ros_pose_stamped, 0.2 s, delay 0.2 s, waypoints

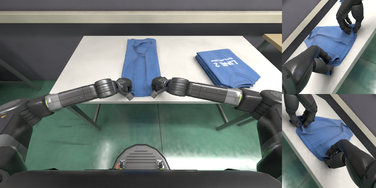R 476 -88 18, 13 5 -99, 90 41 14, 7, tips 16 34 125, 21 56 126, 4 55 126, -12 55 122, -28 55 109. L 467 76 18, 13 -6 -99, -89 43 -14, 5, tips 16 -35 125, 21 -54 126, 4 -55 126, -13 -51 121, -28 -57 109. Base. Head 0 52. Camera 101 0 535, 56 0 -83, 0 -100 0
right_pose: {position: {x: 0.4761, y: -0.0877, z: 0.0176}, orientation: {x: 0.540, y: 0.839, z: 0.057, w: 0.038}}
right_gripper: {position: 0.0069}
right_thumb: {thumb_x: 0.0156, thumb_y: 0.0340, thumb_z: 0.1250}
right_index: {index_x: 0.0210, index_y: 0.0563, index_z: 0.1257}
right_middle: {middle_x: 0.0040, middle_y: 0.0555, middle_z: 0.1257}
right_ring: {ring_x: -0.0124, ring_y: 0.0552, ring_z: 0.1217}
right_little: {little_x: -0.0275, little_y: 0.0551, little_z: 0.1092}
left_pose: {position: {x: 0.4668, y: 0.0763, z: 0.0180}, orientation: {x: -0.530, y: 0.845, z: -0.060, w: 0.038}}
left_gripper: {position: 0.0048}
left_thumb: {thumb_x: 0.0159, thumb_y: -0.0346, thumb_z: 0.1253}
left_index: {index_x: 0.0213, index_y: -0.0537, index_z: 0.1262}
left_middle: {middle_x: 0.0037, middle_y: -0.0552, middle_z: 0.1261}
left_ring: {ring_x: -0.0128, ring_y: -0.0507, ring_z: 0.1214}
left_little: {little_x: -0.0279, little_y: -0.0568, little_z: 0.1093}
base: {forward: 0.0000, left: 0.0000, turn_left: 0.000}
head: {pan: 0.002, tilt: 0.906}

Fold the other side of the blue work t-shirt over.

right_pose: {position: {x: 0.4779, y: -0.0867, z: 0.0157}, orientation: {x: 0.540, y: 0.839, z: 0.057, w: 0.039}}
right_gripper: {position: 0.0000}
right_thumb: {thumb_x: 0.0176, thumb_y: 0.0667, thumb_z: 0.1131}
right_index: {index_x: 0.0196, index_y: 0.0365, index_z: 0.1192}
right_middle: {middle_x: 0.0046, middle_y: 0.0432, middle_z: 0.1215}
right_ring: {ring_x: -0.0125, ring_y: 0.0470, ring_z: 0.1218}
right_little: {little_x: -0.0278, little_y: 0.0485, little_z: 0.1092}
left_pose: {position: {x: 0.4691, y: 0.0754, z: 0.0160}, orientation: {x: -0.530, y: 0.845, z: -0.058, w: 0.038}}
left_gripper: {position: 0.0000}
left_thumb: {thumb_x: 0.0201, thumb_y: -0.0781, thumb_z: 0.1026}
left_index: {index_x: 0.0187, index_y: -0.0288, index_z: 0.1146}
left_middle: {middle_x: 0.0053, middle_y: -0.0394, middle_z: 0.1194}
left_ring: {ring_x: -0.0127, ring_y: -0.0466, ring_z: 0.1219}
left_little: {little_x: -0.0276, little_y: -0.0486, little_z: 0.1094}
base: {forward: 0.0001, left: 0.0000, turn_left: 0.000}
head: {pan: 0.002, tilt: 0.905}
